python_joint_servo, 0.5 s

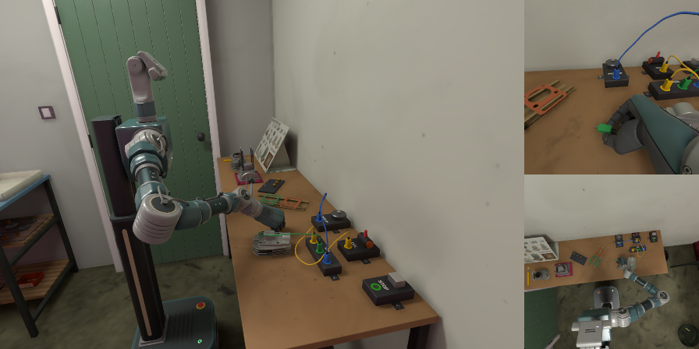R joints 31 72 -59 122 22 -43 106, 498 -200 15, 23 51 -83, 91 -42 -1, 4, tips 15 33 124, 16 60 126, 7 43 75, -10 40 66, -22 39 59. Torso joints 707. Base. Camera 292 -1148 581, 15 93 -35, 98 -18 -5
arm.servo_j([0.547, 1.257, -1.022, 2.130, 0.390, -0.750, 1.858])
arm.gripper.move(0.004)
arm.move_thumb(0.015, 0.033, 0.124)
arm.move_index(0.016, 0.060, 0.126)
arm.move_middle(0.007, 0.043, 0.075)
arm.move_ring(-0.010, 0.040, 0.066)
arm.move_little(-0.022, 0.039, 0.059)
torso.move(0.707)
base.move(0.000, 0.000, 0.000)

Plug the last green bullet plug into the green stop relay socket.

arm.gripper.move(0.000)
arm.move_thumb(0.017, 0.052, 0.118)
arm.move_index(0.019, 0.042, 0.119)
arm.move_middle(0.007, 0.043, 0.070)
arm.move_ring(-0.010, 0.040, 0.061)
arm.move_little(-0.021, 0.039, 0.056)
